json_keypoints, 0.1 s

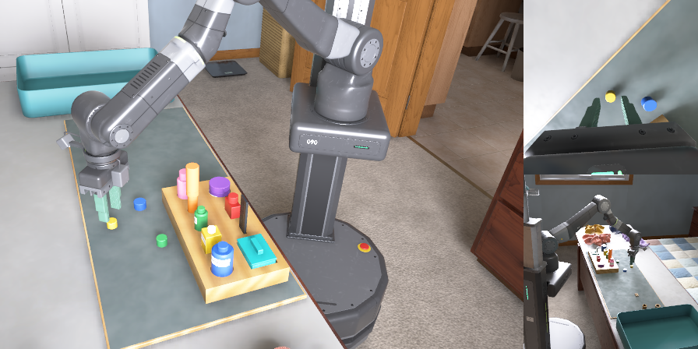R 483 -501 766, 0 0 -100, -98 17 0, 38. Base. Camera 1246 -162 1400, -83 -3 -55, -8 99 8
{"arm": {"points": [482.4, -502.0, 885.7, 511.1, -506.5, 765.7, 454.2, -496.4, 765.6]}, "base": [0.0, 0.0, 0.000]}

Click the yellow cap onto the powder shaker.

{"arm": {"points": [482.5, -501.7, 883.1, 511.3, -506.3, 763.1, 454.3, -496.2, 763.0]}, "base": [-0.1, 0.0, 0.000]}
